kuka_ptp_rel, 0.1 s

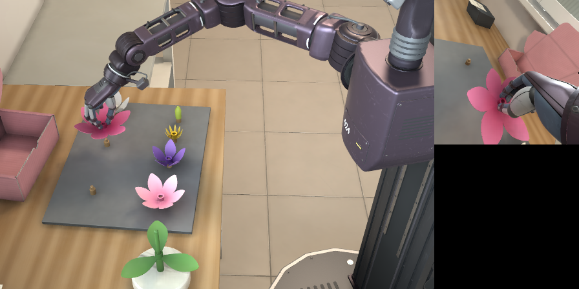R joints 95 52 -110 71 95 -39 5, 625 -309 99, 1 0 -100, 97 23 1, 8, tips 12 28 104, 20 49 106, 5 49 105, -8 34 51, -17 33 45. Torso joints 594. Base. Camera 592 783 1003, -17 -71 -68, -97 22 0

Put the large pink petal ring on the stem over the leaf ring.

PTP_REL {A1 2.91, A2 -0.39, A3 -0.90, A4 2.44, A5 0.48, A6 -1.26, A7 1.11}
GRIP(0.0)
